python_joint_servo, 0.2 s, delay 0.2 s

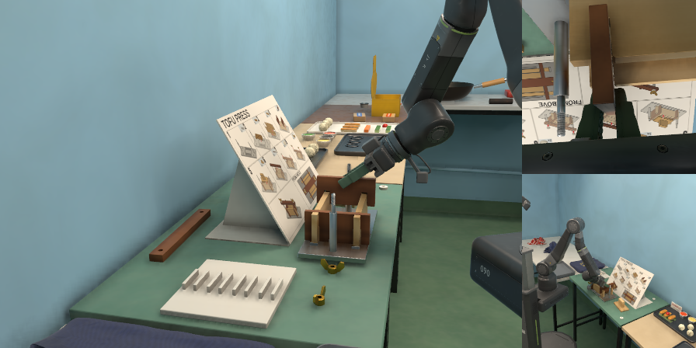R joints 78 42 106 100 39 -140, 303 -416 104, 71 -36 -60, 45 89 0, 11. Torso joints 491. Base. Camera 698 679 438, -17 -95 -26, -98 19 -3
arm.servo_j([1.357, 0.731, 1.853, 1.751, 0.680, -2.440])
arm.gripper.move(0.011)
torso.move(0.491)
base.move(0.000, 0.000, 0.000)

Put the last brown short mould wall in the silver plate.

arm.servo_j([1.365, 0.762, 1.853, 1.781, 0.691, -2.487])
arm.gripper.move(0.000)
